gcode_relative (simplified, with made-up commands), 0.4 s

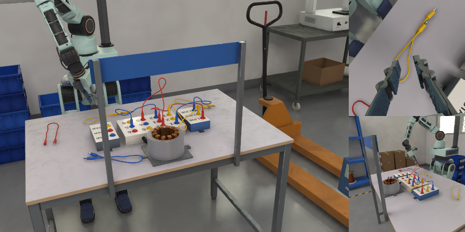R 341 -27 921, -35 29 -89, 63 77 0, 30. Base. Camera 1983 -203 1546, -86 31 -41, 35 94 -3

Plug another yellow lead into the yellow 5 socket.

G91 G1 X-10.5 Y45.5 Z4.0 A6.5 B7.1 C-21.4 S30.0
